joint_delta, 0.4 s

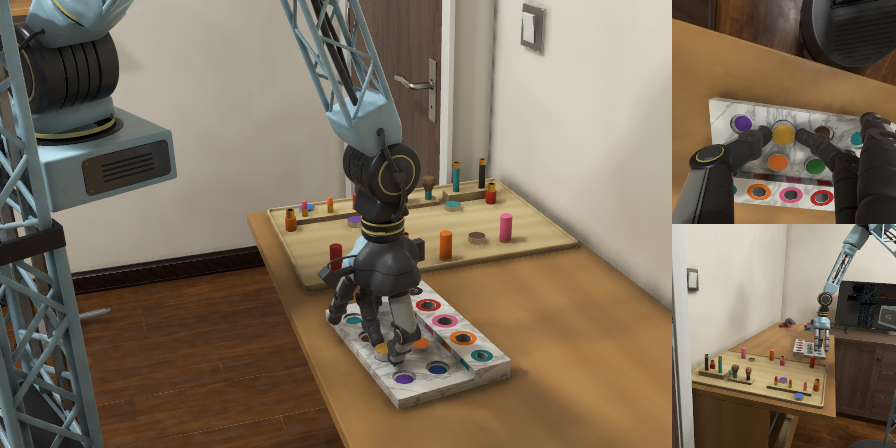R joints 82 47 23 124 -55 19 -91, 307 -456 42, 1 0 -100, 20 98 0, 30, tips 0 -28 175, 30 106 172, 0 25 178, -30 95 176. Torso joints 610. Camera -374 -1220 690, 56 72 -41, 78 -63 -4

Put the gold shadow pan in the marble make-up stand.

R499500499500499499501506t500496500i500500501m500504500r500501500
